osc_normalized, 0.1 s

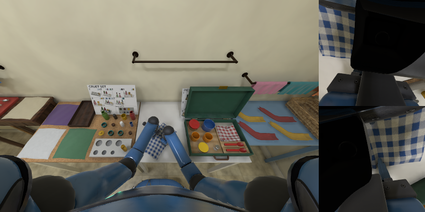R 457 -54 15, 2 2 -100, 80 -60 0, 35. L 519 38 20, -2 -2 -100, -80 59 1, 36. Base. Head 0 50. Camera 150 0 888, 62 0 -78, 0 -100 0

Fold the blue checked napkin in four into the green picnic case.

[0.003, 0.000, -0.005, 0.000, 0.000, 0.000, 0.25, 0.000, 0.000, 0.000, 0.000, 0.000, 0.000, 0.24, 0.000, 0.000, 0.000, 0.000, 0.000]
